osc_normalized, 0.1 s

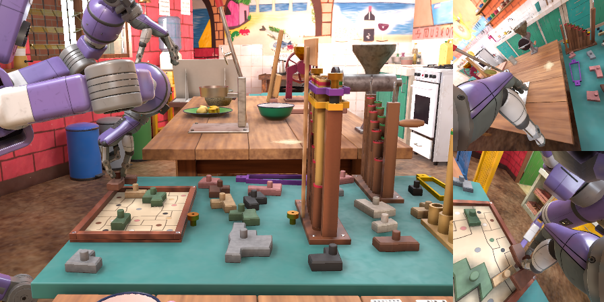R 393 -159 833, 0 0 -100, -100 -3 0, 2, tips 16 36 124, 16 60 125, 7 45 63, -10 43 56. L 580 49 1094, 0 0 -100, -100 0 0, 96, tips 15 12 123, 21 -106 124, 4 -106 125, -13 -107 122. Base. Camera 137 -1226 1128, 45 86 -22, 88 -47 -1

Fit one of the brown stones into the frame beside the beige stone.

[-0.001, -0.001, -0.006, 0.000, 0.000, 0.000, 1.00, 0.000, 0.000, 0.000, 0.000, 0.000, 0.000, 0.000, 0.000, 0.000, 0.000, 0.000, 0.000, 0.000, 0.000, 0.000, 0.000, 0.000, 0.000, -1.00, 0.000, 0.000, 0.000, 0.000, 0.000, 0.000, 0.000, 0.000, 0.000, 0.000, 0.000, 0.000, 0.000, 0.000, 0.000]
